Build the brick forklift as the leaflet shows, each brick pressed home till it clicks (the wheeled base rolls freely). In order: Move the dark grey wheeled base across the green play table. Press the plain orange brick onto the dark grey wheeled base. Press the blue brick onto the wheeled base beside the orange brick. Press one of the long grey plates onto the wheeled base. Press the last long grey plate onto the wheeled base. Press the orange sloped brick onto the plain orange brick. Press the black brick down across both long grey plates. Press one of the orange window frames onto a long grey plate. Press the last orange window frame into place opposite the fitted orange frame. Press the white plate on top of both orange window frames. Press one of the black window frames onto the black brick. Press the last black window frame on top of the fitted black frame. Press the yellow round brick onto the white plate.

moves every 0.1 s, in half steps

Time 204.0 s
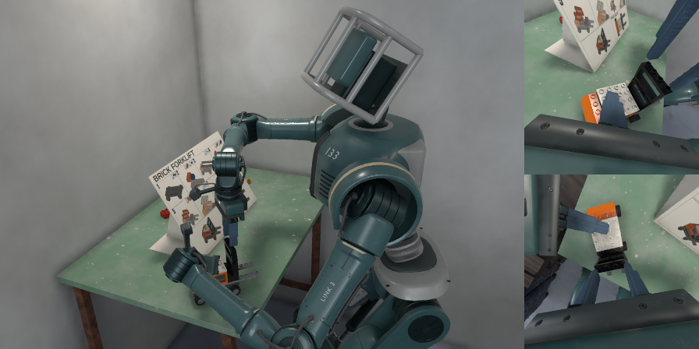C526 R474668495498600499464500593040e483616570 L456681488511557581599500487000e511669403

R500500500500500500460
hold
hold
hold
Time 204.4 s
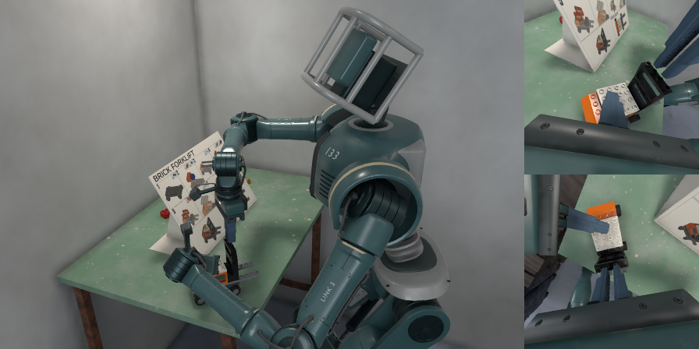C526 R474668495499600499464500593004e483616570 L456681488511557581599500487000e511669403

hold
hold
R500506500
R500512500
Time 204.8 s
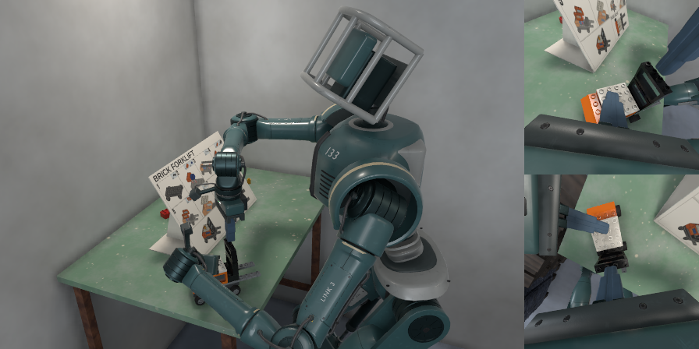C526 R474668495498600499464500593000e483616570 L456681488511557581599500487000e511669403

R500514500
R498512501
R498512501
R500516500
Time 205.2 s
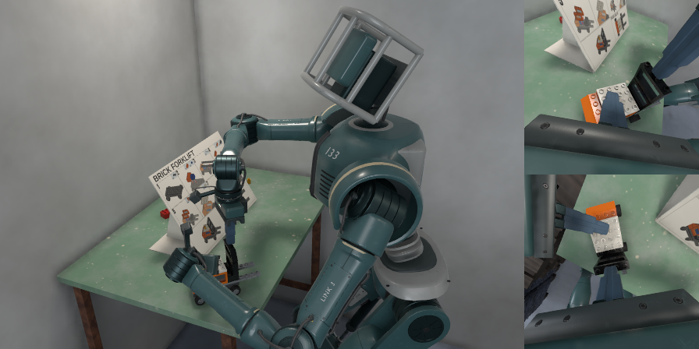C526 R474670495498600499464500593000e483617570 L456681488511558581599500487000e511669403

R501520502
R501520502
R501524502
R501528502
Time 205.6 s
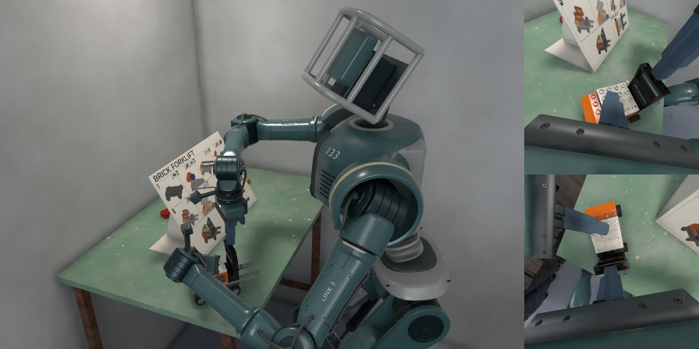C526 R474671495498600499464500593000e483617570 L456681488511558581599500487000e511669403

R501532502
R501536502
hold
hold
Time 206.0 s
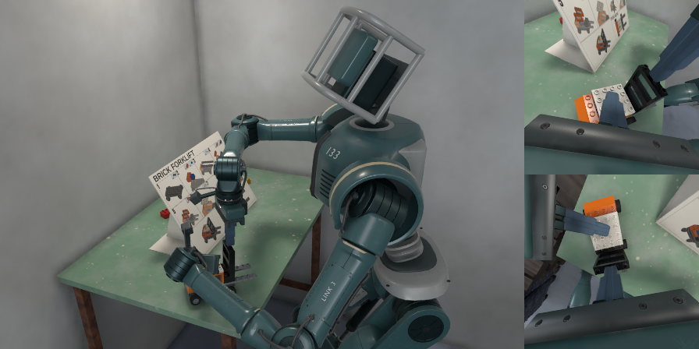C526 R473671495497600498464500593000e483617570 L456681488510557581599500487000e511669403

hold
hold
hold
R502522501501500498500
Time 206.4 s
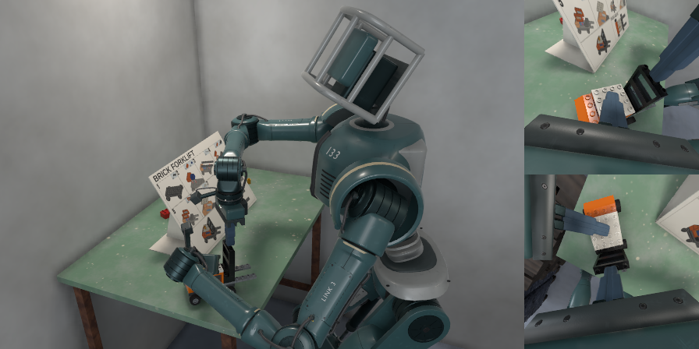C526 R473671495496600498464500593000e483617570 L456681488510557581599500487000e511669403

R501514502
R500506500499500498500
R500502500
R500500500
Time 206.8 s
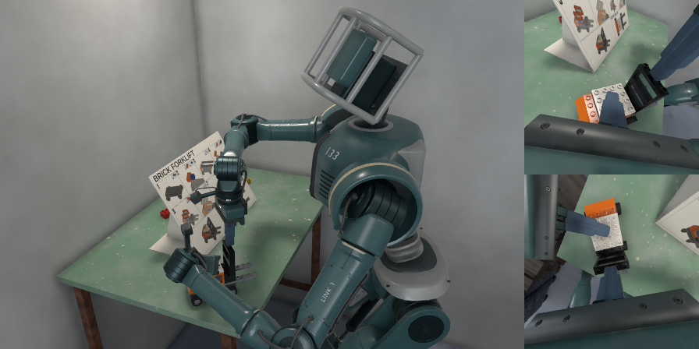C526 R473671495496600498464500593000e483617570 L456681488511558581599500487000e511670403

R500498500
R502492501501500498500
R505484503501500498500
R502484501501500498500
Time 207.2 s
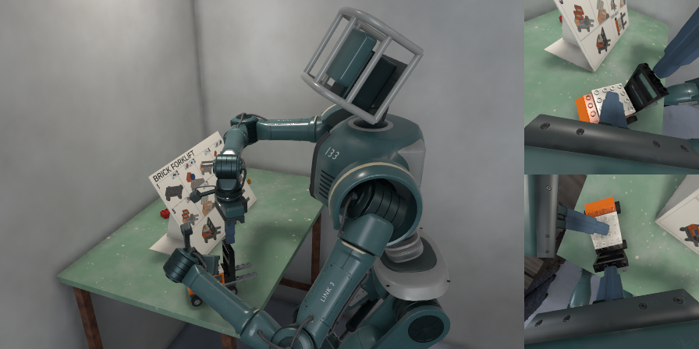C526 R473669495498600499464500593000e483616570 L456681488511558581599500487000e511669403

R501488502502500499540
R500494500500500500540
R500498500500500500540
R500500500500500500540
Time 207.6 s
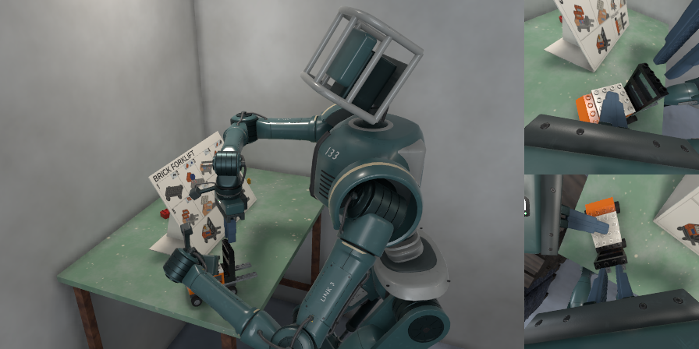C526 R474668495498600499464500593021e483616570 L456681488511558581599500487000e511669403

R500500500500500500540
R500500500500500500540
R500500500500500500540
R500502500500500500532
